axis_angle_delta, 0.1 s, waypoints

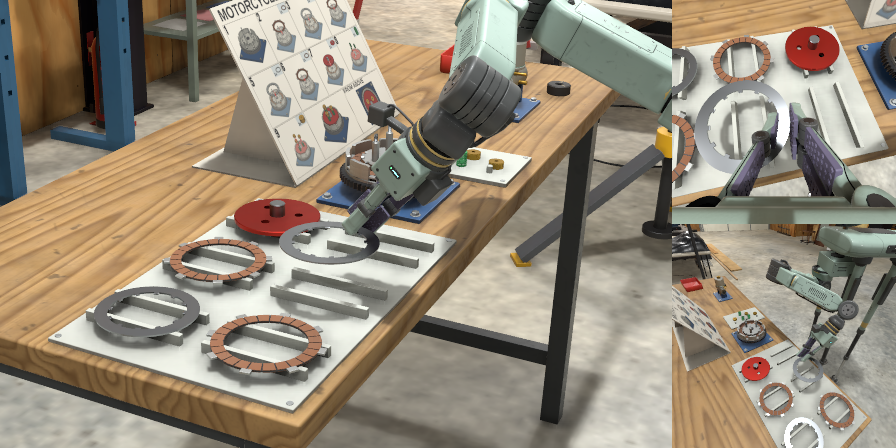R 474 467 86, 62 12 -77, 19 -98 0, 13. Base. Camera -447 1326 626, 69 -61 -40, -66 -75 2

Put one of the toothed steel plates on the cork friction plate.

position: 1.6 -2.5 4.1; rotation: 0.06 -0.09 -0.99 0.6; gripper: 0.0
base: 0.0 0.0 0.0
